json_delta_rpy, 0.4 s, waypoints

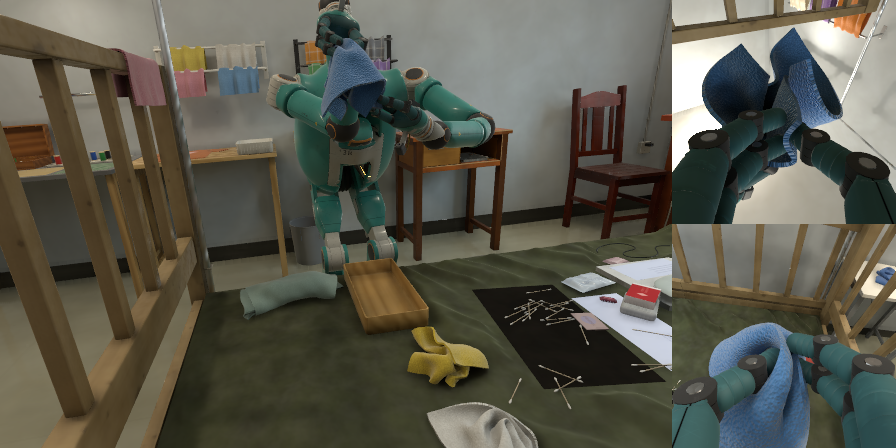R 691 -174 681, 88 -16 -46, -5 -97 23, 1, tips 0 -8 142, 12 10 145, -12 10 147. L 657 -93 581, 47 -79 41, 86 51 -1, 0, tips 0 11 147, 12 -6 148, -12 -2 147. Base. Camera 1448 -365 597, -93 19 -32, 22 97 -6

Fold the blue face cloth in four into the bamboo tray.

{"right": {"position": {"x": -0.4, "y": -7.5, "z": -24.0}, "rotation": {"roll": 1.7, "pitch": 0.3, "yaw": 0.0}, "grip": 0.00, "thumb": {"thumb_x": 0.0, "thumb_y": 14.0, "thumb_z": -7.0}, "index": {"index_x": 0.0, "index_y": -11.1, "index_z": -5.1}, "middle": {"middle_x": 0.0, "middle_y": -17.5, "middle_z": -8.3}}, "left": {"position": {"x": 1.8, "y": 8.4, "z": -10.9}, "rotation": {"roll": 12.4, "pitch": 6.9, "yaw": 1.7}, "thumb": {"thumb_x": 0.0, "thumb_y": -33.1, "thumb_z": -20.6}, "index": {"index_x": 0.0, "index_y": 26.1, "index_z": -15.4}, "middle": {"middle_x": 0.0, "middle_y": 25.7, "middle_z": -15.4}}}
